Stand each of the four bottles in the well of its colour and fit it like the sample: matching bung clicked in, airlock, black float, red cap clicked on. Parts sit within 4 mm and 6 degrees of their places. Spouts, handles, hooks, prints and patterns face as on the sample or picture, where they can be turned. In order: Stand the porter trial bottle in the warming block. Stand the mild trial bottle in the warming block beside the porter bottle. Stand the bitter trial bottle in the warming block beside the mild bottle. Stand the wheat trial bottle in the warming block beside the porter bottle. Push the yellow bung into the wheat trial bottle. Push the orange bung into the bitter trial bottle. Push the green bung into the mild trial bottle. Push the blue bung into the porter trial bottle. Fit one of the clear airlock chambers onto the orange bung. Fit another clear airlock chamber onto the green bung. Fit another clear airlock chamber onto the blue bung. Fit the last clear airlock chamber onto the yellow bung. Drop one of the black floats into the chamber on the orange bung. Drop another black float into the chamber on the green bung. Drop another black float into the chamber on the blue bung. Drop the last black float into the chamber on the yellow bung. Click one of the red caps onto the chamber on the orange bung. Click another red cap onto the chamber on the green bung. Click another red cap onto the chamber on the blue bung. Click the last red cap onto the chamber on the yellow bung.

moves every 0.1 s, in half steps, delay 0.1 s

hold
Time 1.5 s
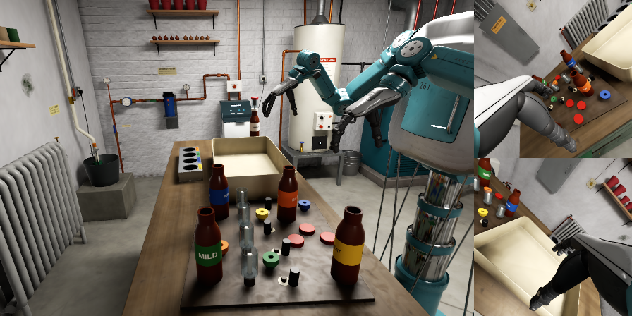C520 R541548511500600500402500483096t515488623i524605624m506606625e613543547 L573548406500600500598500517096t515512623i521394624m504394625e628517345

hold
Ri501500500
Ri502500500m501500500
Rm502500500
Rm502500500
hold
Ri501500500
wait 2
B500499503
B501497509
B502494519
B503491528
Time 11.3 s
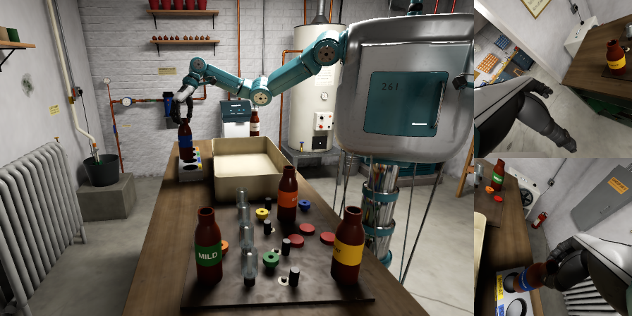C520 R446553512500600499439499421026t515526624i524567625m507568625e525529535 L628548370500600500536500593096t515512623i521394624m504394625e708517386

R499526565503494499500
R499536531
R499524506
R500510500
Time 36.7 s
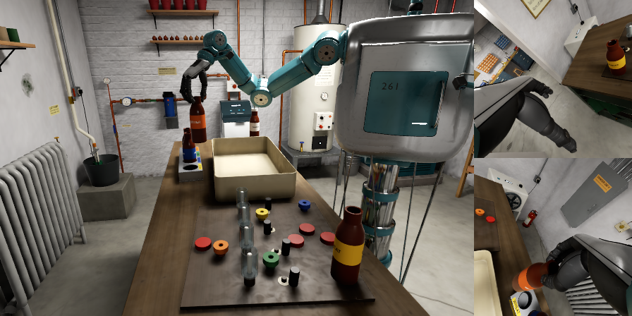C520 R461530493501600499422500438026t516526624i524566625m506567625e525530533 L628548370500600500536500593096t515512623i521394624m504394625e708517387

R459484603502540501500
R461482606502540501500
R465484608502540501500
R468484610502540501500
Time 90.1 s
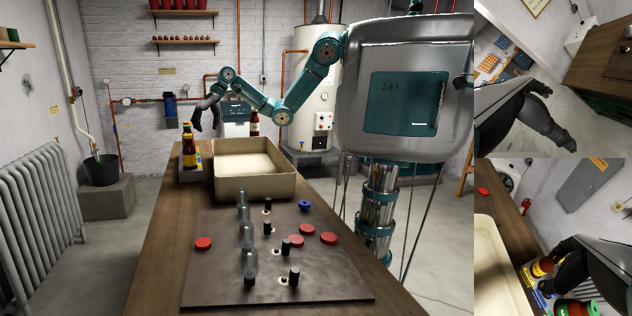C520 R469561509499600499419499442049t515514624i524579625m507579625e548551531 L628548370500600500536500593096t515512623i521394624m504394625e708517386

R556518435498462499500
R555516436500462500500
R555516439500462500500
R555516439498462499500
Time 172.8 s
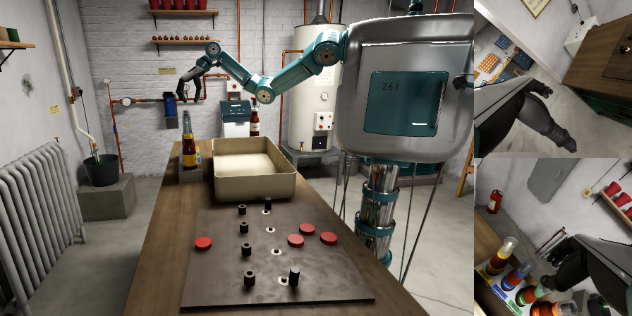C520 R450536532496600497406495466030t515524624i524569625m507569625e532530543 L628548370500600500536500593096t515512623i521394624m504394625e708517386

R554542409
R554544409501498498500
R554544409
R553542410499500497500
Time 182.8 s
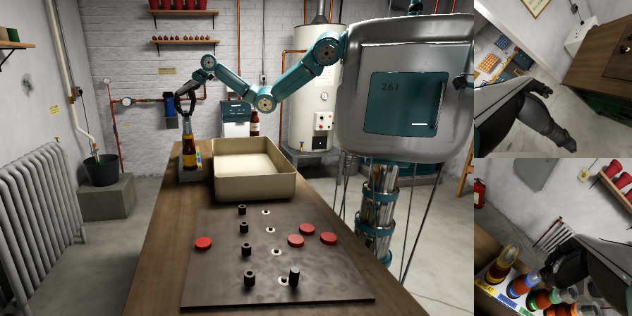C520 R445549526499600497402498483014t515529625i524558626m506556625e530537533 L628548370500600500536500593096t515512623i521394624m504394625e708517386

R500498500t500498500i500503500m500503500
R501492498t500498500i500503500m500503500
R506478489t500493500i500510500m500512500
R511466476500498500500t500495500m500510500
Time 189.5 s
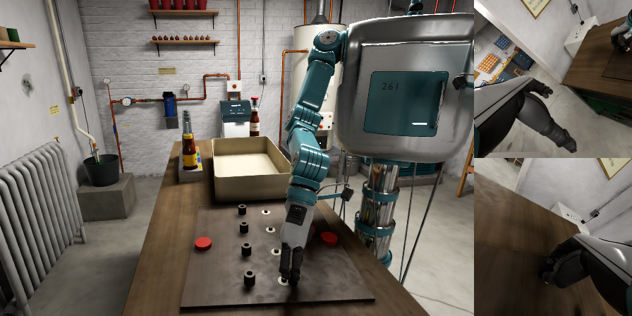C520 R529602361500600500450500413013t515532624i524561626m506561625e550545454 L628548370500600500536500593096t515512623i521394624m504394625e708517386

R497470505i499496499m500497499
R484460530502502501500t501507498
R470456556503504499500i499495499
R457454577501508498500t501508498m500497499
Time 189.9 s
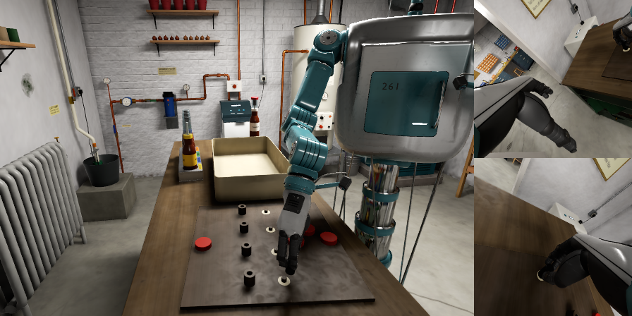C520 R527595365499600500449500414013t515533624i524561626m506560625e548546457 L628548370500600500536500593096t515512623i521394624m504394625e708517386

R451456587500510500500t501509498i499494498m500496499
R450458593500512500500i499493498
R450458593500512500500t501510497m500496498
R450458593501512498500
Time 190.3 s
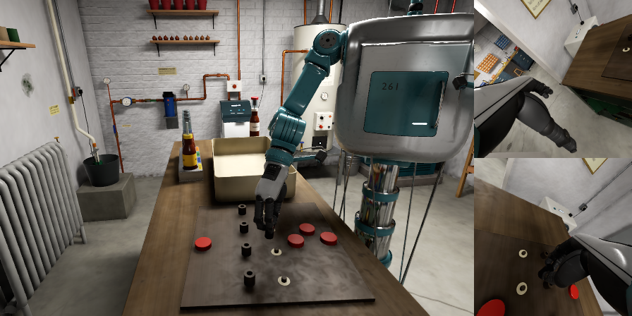C520 R517586383500600500443500418012t515533624i524560626m506560625e539550473 L628548370500600500536500593096t515512623i521394624m504394625e708517386

R447460594501514498500
R447460594500514500500
R450460593502514501500
R450460593503514499500e466480575
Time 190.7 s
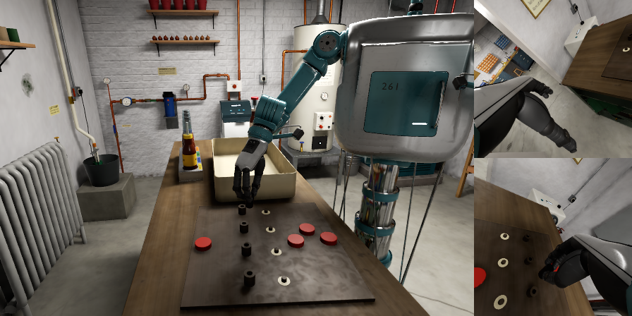C520 R506577403500600499435499424012t515533624i524561626m507560625e532550489 L628548370500600500536500593096t515512623i521394624m504394625e708517386

R450460593501514498500
R448460592500516500500
R448460592502516501500
R449462595503516499500
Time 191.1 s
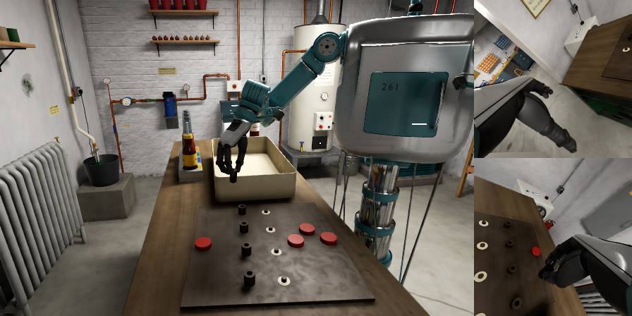C520 R495569422500600499427499431012t515533624i524561626m507560625e526545505 L628548371500600500536500593096t515512623i521394624m504394625e708517386

R450460593501514498500
R450460593500514500500
R450460593502516501500t502510497
R450460593502516501500
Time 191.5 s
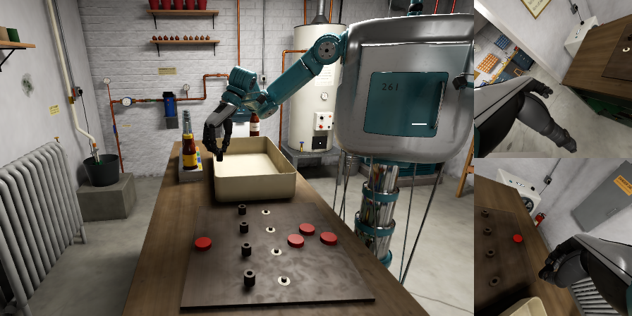C520 R485560442500600499421500439012t515533624i524561626m507560625e525541519 L628548370500600500536500593096t515512623i521394624m504394625e708517386

R448460592502514501500
R447460594502514501500
R449460595500516500500
R450460593500516500500
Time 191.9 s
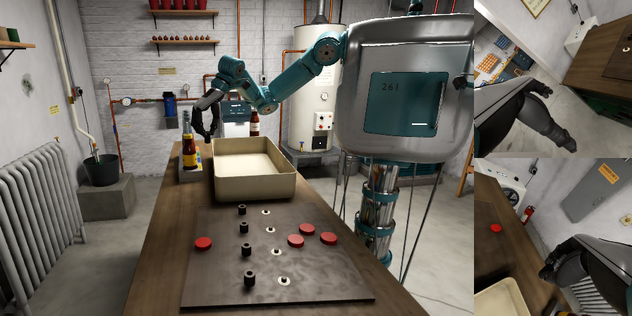C520 R474551462500600500415500448012t516533624i524561626m507560625e528538528 L628548370500600500536500593096t515512623i521394624m504394625e708517386

R450460593502514501500
R450460593503512499500
R448460592503512499500
R447462594502512501500
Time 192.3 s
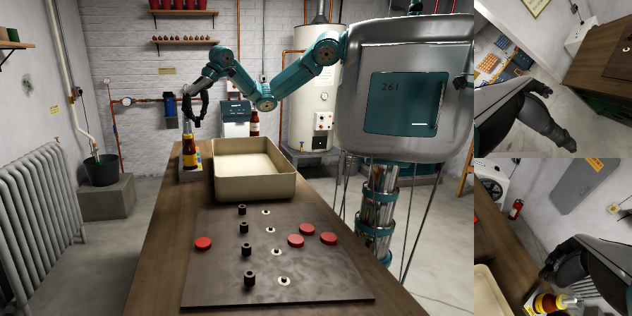C520 R463543481501600500410500457012t516533624i524561626m507560625e528536533 L628548370500600500536500593096t515512623i521394624m504394625e708517386

R449468595502512501500
R451478592500512500500
R455490585500510500500
R470512556
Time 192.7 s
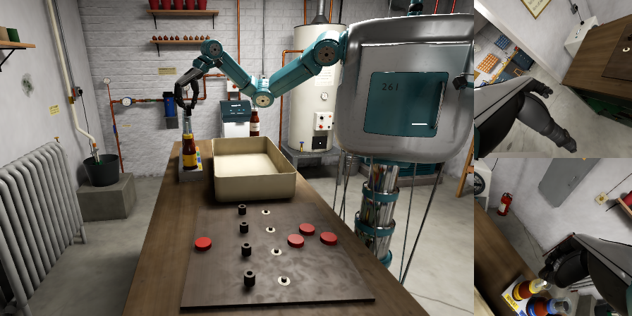C520 R452537501501600499407500464012t516533624i524561626m507560625e526531535 L628548370500600500536500593096t515512623i521394624m504394625e708517386

R486528526
R496526507
R500512500t502507498i499494498m500499500
hold
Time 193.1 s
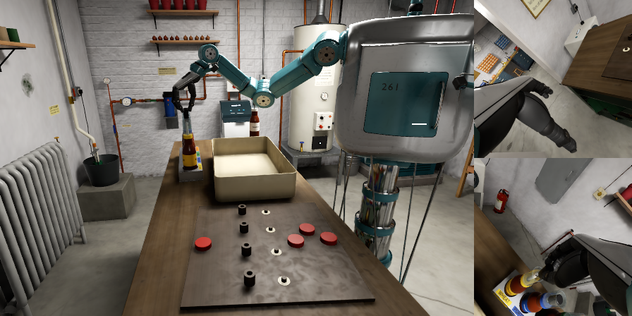C520 R449541506501600500406500465012t516533624i524561626m507560625e527532536 L628548370500600500536500593096t515512623i521394624m504394625e708517386

hold
hold
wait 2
R500502504485500503500t501508498i498494498m500497499
R501504507473500504500
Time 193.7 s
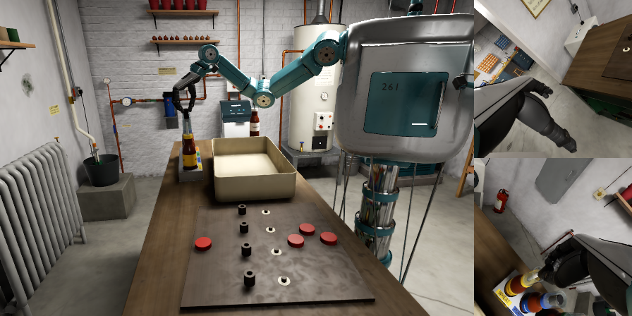C520 R449541506500600500406500465013t516533624i524561626m507560625e527532536 L628548370500600500536500593096t515512623i521394624m504394625e708517386

R502512505478500502500
R502520501
R500524500
R500520500
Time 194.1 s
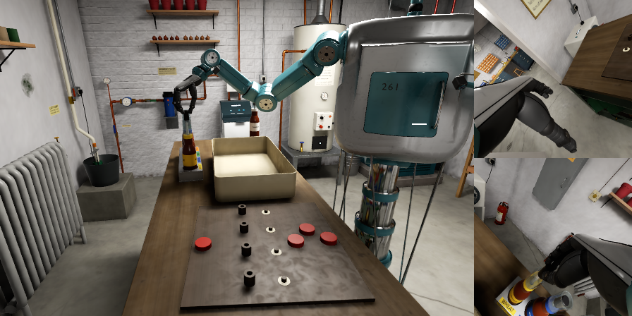C520 R449544507499599487406494466013t516532624i524561626m507560625e531536535 L628548371500600500536500593096t515512623i521394624m504394625e708517386

R500514500
R500512500t501507498m499499500
R500510500
R500510500
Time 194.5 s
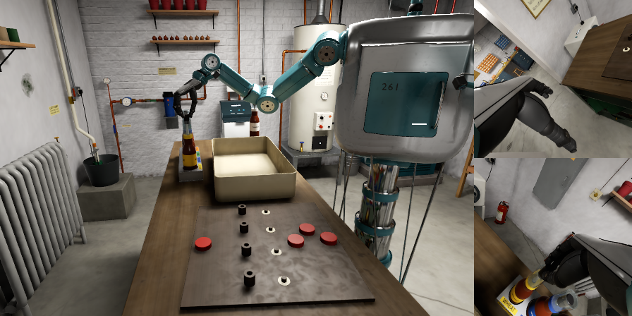C520 R449547506499599487406494466013t516532624i524561626m507560625e532538535 L628548371500600500536500593096t515512623i521394624m504394625e708517386

hold
hold
hold
R500502500t501504499i500497499
R500504500t500500501i500499500m500499500
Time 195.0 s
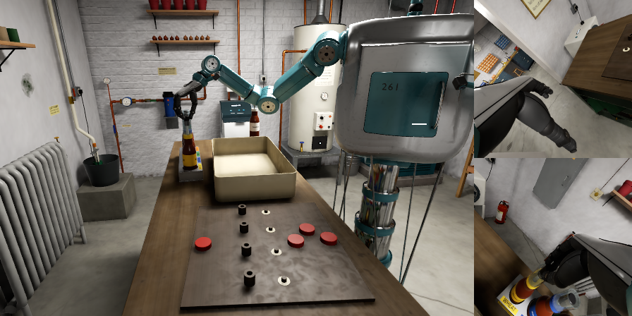C520 R449548507499599487406494466013t516532624i524561626m506560625e532538535 L628548370500600500536500593096t515512623i521394624m504394625e708517386

Rt500499500i500501500m500501500
Rt500499500i500502500m500502500
R500498500t500498499i500503500m500503500
R501496498t500501500i500499500m500500501
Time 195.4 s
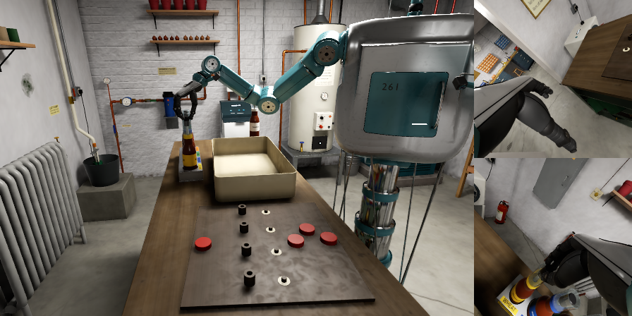C520 R449549506499599487406494466016t516530625i524562626m506560625e532538535 L628548370500600500536500593096t515512623i521394624m504394625e708517386

R503494481t500496500i500505500m500506501
R509494462t500491500i500510500m500511500
R513506437502496501500t500485500i500515500m500516500
R518524419502494501500t500485500i500514500m500515500
